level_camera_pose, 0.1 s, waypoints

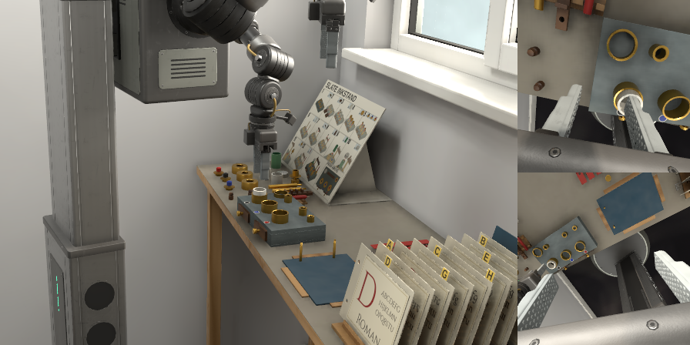R 151 244 1580, 0 100 0, 2 0 -100, 110. L 21 591 1871, 0 100 0, 29 0 -96, 50. Base. Camera 701, 1 30 95, 100 -3 0
R538561645500600500502500400110 L505648718500600500529500404050 B500500500

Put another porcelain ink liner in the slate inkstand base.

L507647746500600500514500401050
